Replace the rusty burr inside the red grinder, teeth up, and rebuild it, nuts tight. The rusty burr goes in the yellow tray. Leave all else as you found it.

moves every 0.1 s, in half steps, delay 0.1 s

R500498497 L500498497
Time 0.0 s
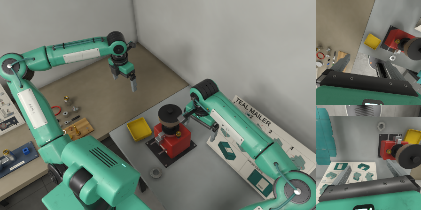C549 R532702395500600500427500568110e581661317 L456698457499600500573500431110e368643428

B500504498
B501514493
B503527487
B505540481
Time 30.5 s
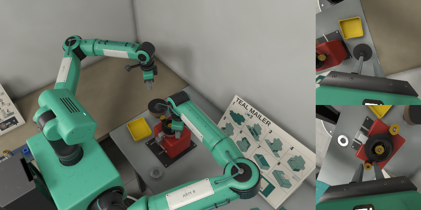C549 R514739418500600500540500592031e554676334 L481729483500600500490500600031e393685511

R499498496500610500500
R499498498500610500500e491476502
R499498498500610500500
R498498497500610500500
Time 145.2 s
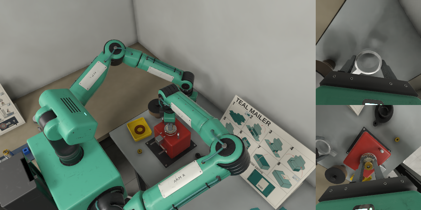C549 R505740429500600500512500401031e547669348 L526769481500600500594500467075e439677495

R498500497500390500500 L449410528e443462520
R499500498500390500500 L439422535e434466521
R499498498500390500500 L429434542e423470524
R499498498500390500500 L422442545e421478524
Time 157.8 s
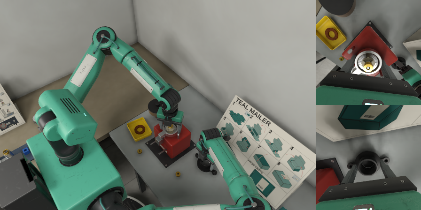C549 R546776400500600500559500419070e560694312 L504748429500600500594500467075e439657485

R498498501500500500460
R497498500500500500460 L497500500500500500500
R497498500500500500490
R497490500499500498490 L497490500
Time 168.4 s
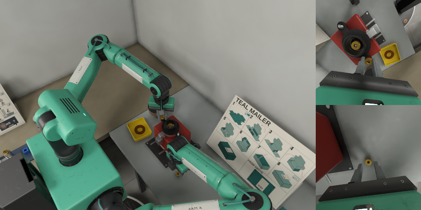C549 R512773388500600500559500419035e559688314 L496740441500600500407500538022e427680502

L497508500500610500500e505524504
L497508500500610500500e504524505
L497508500501612502500e505524504
L497508500501610502500e505524504
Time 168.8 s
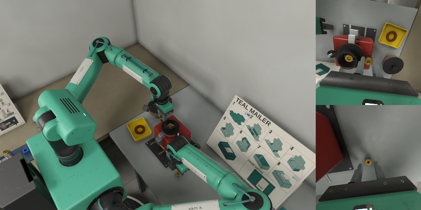C549 R512773388500600500559500419035e559688314 L496740441500600500463500593022e427684503

L497508500501610502500e505524504
L497508500501602502500e505524504
L496500501500566500500e501512502
L496494501
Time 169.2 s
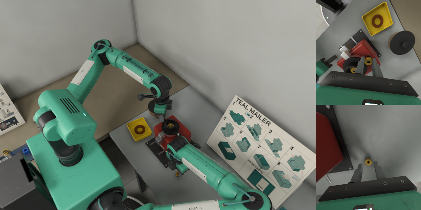C549 R512773388500600500559500419035e559688314 L496740441500600500531500595022e428687503

L496492501500506500500
hold
hold
L497492500501500502510
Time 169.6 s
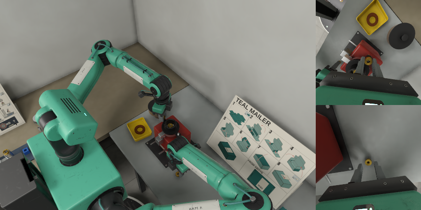C549 R512773388500600500559500419035e559688314 L496740441500600500541500591022e428687503

L497492500501500502509
hold
hold
L497500500500476500500
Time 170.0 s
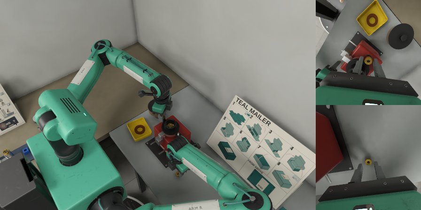C549 R512773388500600500559500419035e559688314 L496739441500600501540500591031e428686503

L497500500499432498500
L497500500499402498500e496486498
L497500500500392500500
L499498498500390500500e499482496
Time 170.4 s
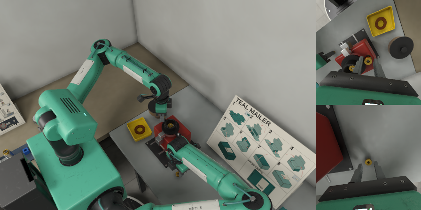C549 R512773388500600500559500419035e559688314 L496739441500600500488500599031e427684503

L499498498500388500500
L499498498500390500500e499480496
L499500498500390500500
L499500498500390500500e499482496
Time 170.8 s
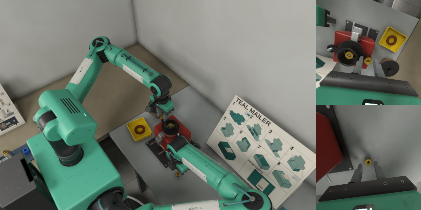C549 R512773388500600500559500419035e559688314 L496739441499600500425499567031e427681502

L497498500500390500500
L497498500499390498500e495476494
L497498500500390500500
L499498498500390500500
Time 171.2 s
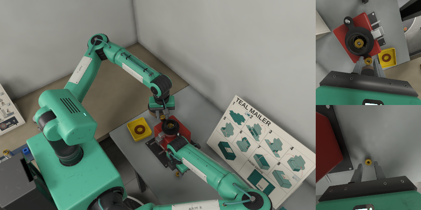C549 R512773388500600500559500419035e559688314 L496739441500600500401500490031e426676501

L499498498500390500500e500480493
L497500500500390500500
L499498498500390500500e500476490
L498500497500390500500
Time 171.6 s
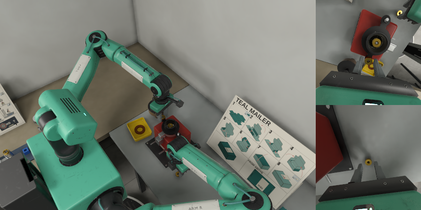C549 R512773388500600500559500419035e559688314 L496740441499600500449500414031e425670499

L499498498502388499500e499474488
L497498500500390500500
L497498500499390498500e498472487
L497500500499390498500
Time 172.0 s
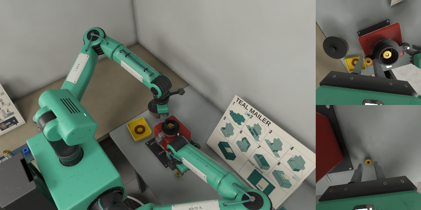C549 R512773388500600500559500419035e559688314 L496740441499600500519500402031e425666497

L499498498500390500500e501470484
L499498498500390500500
L499498498500390500500e501468482
L497500500499390498500
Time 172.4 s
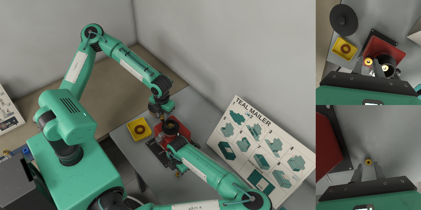C549 R512773388500600500559500419035e559688314 L496740441500600500590501456031e424657493

L497498500499390498500e499468478
L497500500500390500500
L499498498500390500500e503464470
L499498498500416500500
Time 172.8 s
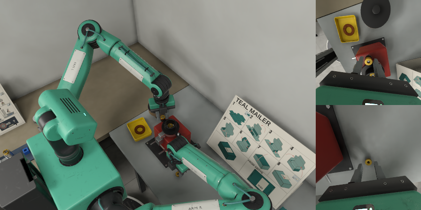C549 R512773388500600500559500419035e559688314 L496740441500600500593500537031e424649488

L499498498500460500500
hold
hold
L497498500502500499469
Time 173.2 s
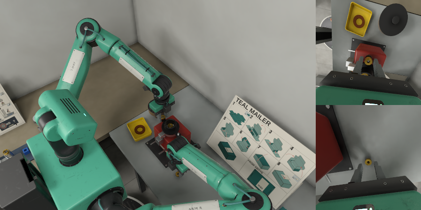C549 R512773388500600500559500419035e559688314 L496740441499600500579501561031e424647486

hold
hold
hold
L499498498500526500500
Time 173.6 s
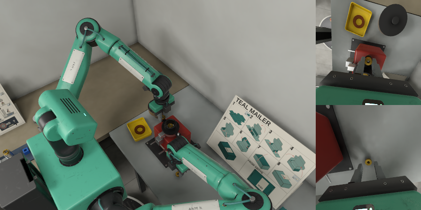C549 R512773388500600500559500419035e559688314 L496740441500600500579500562021e424647486

L499498498500570500500
L499498498500600500500e503538528
L497498500500608500500
L497498500500610500500e505538524
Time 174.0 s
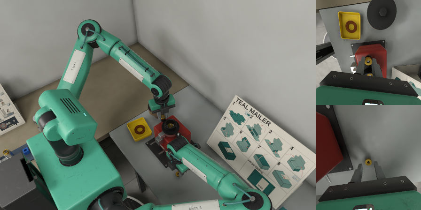C549 R512773388500600500559500419035e559688314 L496740441500600500598500522021e424652489

L497498500500610500500
L497498500500608500500e506534518
L497498500501610502500
L497498500501610502500
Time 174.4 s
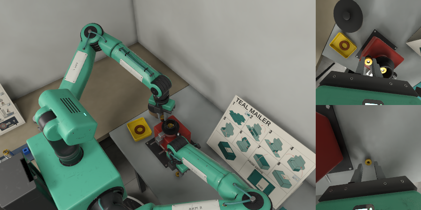C549 R512773388500600500559500419035e559688314 L496740441500600500576500435021e424661495

L497498500500610500500e507532512
L497498500500610500500
L497498500501610502500e507528510
L497498500501612502500
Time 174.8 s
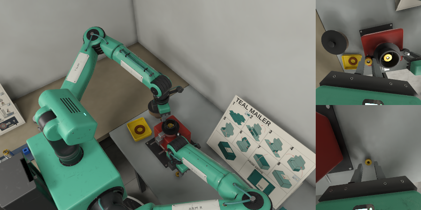C549 R512773388500600500559500419035e559688314 L496740441500600500514500401021e425666498

L497498500500610500500e506526508
L497498500500610500500
L497498500502610499500
L497498500502610499500e505524506
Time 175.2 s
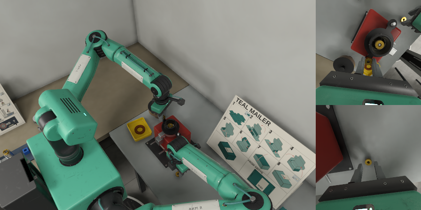C549 R512773388500600500559500419035e559688314 L496740441500600500429500430021e426674501

L497498500500610500500
L497498500500610500500e504520505
L497498500502612499500
L497498500502612499500
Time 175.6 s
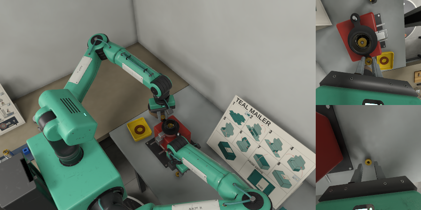C549 R512773388500600500559500419035e559688314 L496740441500600500400500504021e426678502

L497498500500610500500e505520504
L497498500500610500500
L497498500500610500500
L497500500500610500500e504516502
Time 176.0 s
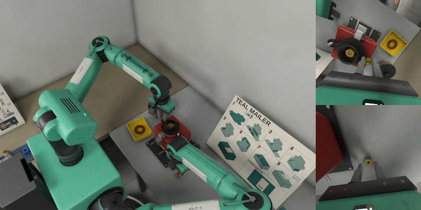C549 R512773388500600500559500419035e559688314 L496740441500600500429500570021e427682502

L497500500500610500500
L497500500500610500500
L497500500500610500500e504518502
L497500500500584500510
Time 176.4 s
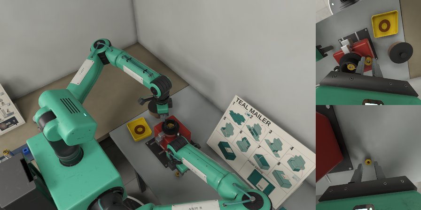C549 R512773388500600500559500419035e559688314 L496740441500600500503500600021e427686503

L497500500500542500500
hold
hold
L499498498502476499500
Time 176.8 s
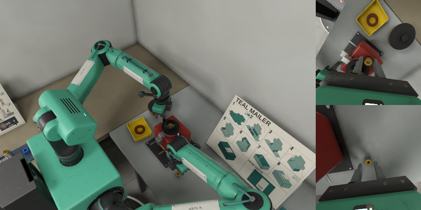C549 R512773388500600500559500419035e559688314 L496740441499600500541500591031e428687503

L499498498502436499500
L499498498500406500500e500486497
L497498500500396500500
L497498500500396500500
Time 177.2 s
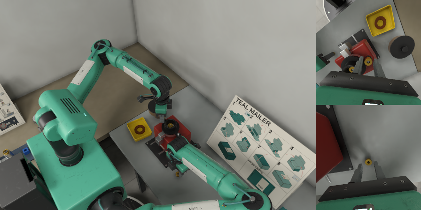C549 R512773388500600500559500419035e559688314 L496740441500600500491500600031e427685503

L499498498499396498500e498484497
L499498498500396500500
L497498500500396500500e499482496
L499498498500398500500
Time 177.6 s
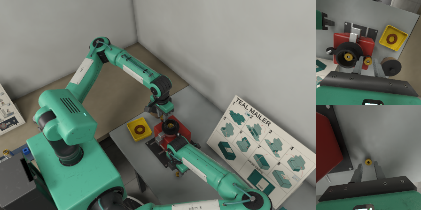C549 R512773388500600500559500419035e559688314 L496740441499600500430500571031e427682503

L497498500500396500500e498480494
L497498500500420500500
L497498500500460500500
hold
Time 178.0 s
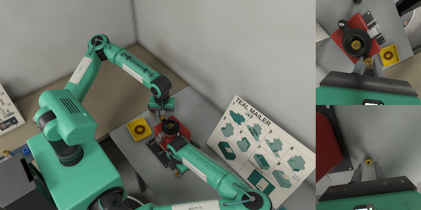C549 R512773388500600500559500419035e559688314 L496740441499600500400499506031e426678502

L499498498
L499498498502502499469
hold
L497498500500500500500
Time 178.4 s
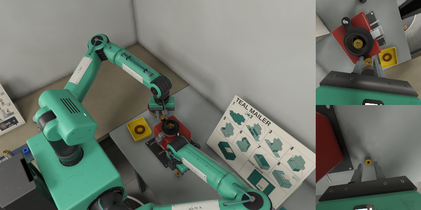C549 R512773388500600500559500419035e559688314 L496740441500600500400500504023e426678501

hold
hold
hold
L497498500500544500500
L497498500500586500500e504518505
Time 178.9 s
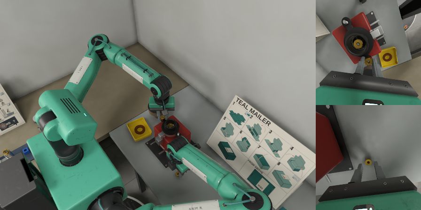C549 R512773388500600500559500419035e559688314 L496740441500600500400500508022e426678502

L497498500500602500500
L497498500500604500500e504516502
L497498500500604500500
R497502500 L497498500500604500500
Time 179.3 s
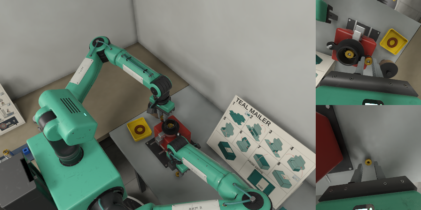C549 R512773388500600500559500419035e559688314 L496740441500600500433500575022e427681502

R499520498 L497498500500604500500e505522504
R500538500 L497498500500604500500
R498532501 L497498500501604502500e504514502
R497516500 L497498500501596502500
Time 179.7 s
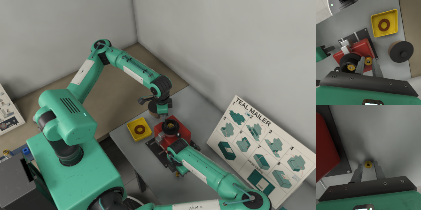C549 R512778388500600500559500419035e560690315 L496740441500600500505500600022e427686503

L497498500500562500500
hold
hold
R497498500500500500465 L497498500500500500510
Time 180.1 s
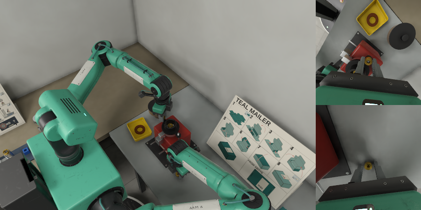C549 R512780388500600500559500419035e560692315 L496740441499600500541500591022e428688503

L497498500500500500508
hold
hold
R500496500 L497498500502492499500
